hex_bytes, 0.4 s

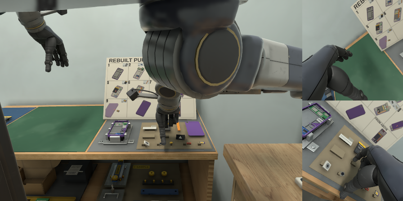R 30 322 613, 0 100 0, 1 0 100, 54, tips 15 -1 124, 15 93 125, 6 44 74, -10 40 66, -22 38 60. L -328 91 699, 0 100 0, -5 0 -100, 96, tips 15 12 123, 21 -106 124, 4 -106 125, -13 -107 122, -28 -104 102. Base. Camera 362, -1 31 95, 100 3 0

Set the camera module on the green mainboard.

80A80482F8057FB73698780282D7D4810727741800800800800800800800800800800800800800800800000800800800800800800800800800800800800800800800800800800
